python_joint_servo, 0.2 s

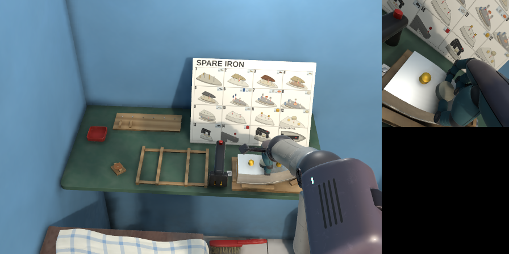R joints -12 6 -47 122 -11 15 21, 418 -241 899, 3 -3 -100, 71 -70 5, 18, tips 17 24 106, 21 70 108, 6 44 66, -10 40 58, -21 40 53. Torso joints 545. Base. Camera -202 623 2014, 56 -48 -67, -66 -75 0
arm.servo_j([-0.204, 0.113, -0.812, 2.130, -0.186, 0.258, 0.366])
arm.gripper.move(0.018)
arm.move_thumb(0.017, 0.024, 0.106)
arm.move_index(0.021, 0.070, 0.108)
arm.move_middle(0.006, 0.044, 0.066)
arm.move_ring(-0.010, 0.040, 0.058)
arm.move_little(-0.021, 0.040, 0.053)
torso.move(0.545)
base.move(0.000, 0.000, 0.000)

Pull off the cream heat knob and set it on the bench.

arm.servo_j([-0.160, 0.127, -0.772, 2.111, -0.122, 0.292, 0.306])
arm.gripper.move(0.003)
arm.move_thumb(0.019, 0.045, 0.098)
arm.move_index(0.021, 0.049, 0.097)
arm.move_middle(0.006, 0.044, 0.064)
arm.move_ring(-0.010, 0.041, 0.058)
arm.move_little(-0.021, 0.041, 0.052)
